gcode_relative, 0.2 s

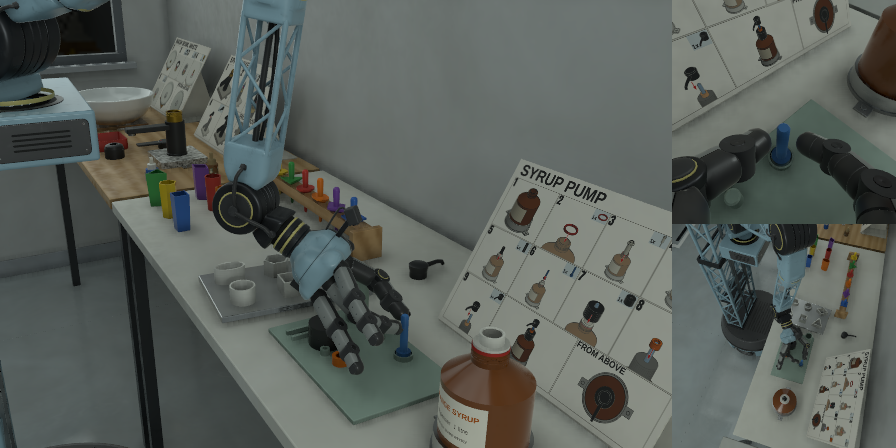R 523 -447 76, 60 -58 -55, -70 -72 1, 21, tips 0 -23 176, 30 125 156, 0 21 178, -30 118 163. Camera 40 -1246 576, 41 84 -36, 90 -44 0

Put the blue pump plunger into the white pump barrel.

G91 G1 X5.0 Y-4.3 Z-4.7 A0.0 B0.0 C0.0 S21.5
M100 (ring) 0.0 1.8 -2.0
